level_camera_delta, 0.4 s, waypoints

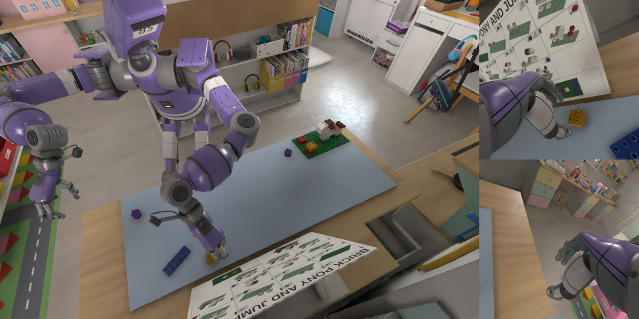R -569 592 330, 0 100 0, -34 0 -94, 51, tips 14 14 124, 23 80 126, 7 80 125, -10 40 66. L -122 675 217, 0 100 0, -74 0 67, 51, tips 15 -14 125, 24 -80 125, 6 -80 125, -10 -41 66. Base. Camera 753, -4 77 64, 100 5 0

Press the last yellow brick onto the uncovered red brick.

R500500500500500500501t500499500m500500500r500500500 L493510491499556500499t500499500i500500500m500500500r500500500 B500500500
